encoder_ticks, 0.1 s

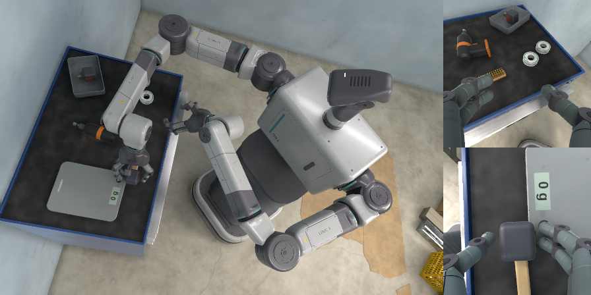R joints 85 62 -79 97 -91 72 -101, 572 -247 48, 24 25 -94, 71 -70 0, 58, tips 0 -38 145, 12 37 146, -12 37 147. L joints 91 -4 -80 95 -117 58 -58, 352 -330 146, 24 -71 -66, -95 -31 0, 64, tips 0 41 145, 12 -40 146, -12 -40 146. Torso joints 278. Camera 704 28 1142, -38 -16 -91, -78 58 23
3015,2751,1145,3156,1012,2871,902,58,0,-38,145,12,37,146,-12,37,147,3085,2000,1135,3132,712,2702,1386,64,0,41,145,12,-40,146,-12,-40,146,278

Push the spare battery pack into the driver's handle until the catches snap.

3016,2752,1146,3157,1013,2873,901,58,0,-38,145,12,37,146,-12,37,147,3085,2000,1135,3132,712,2702,1386,64,0,41,145,12,-39,146,-12,-40,146,278
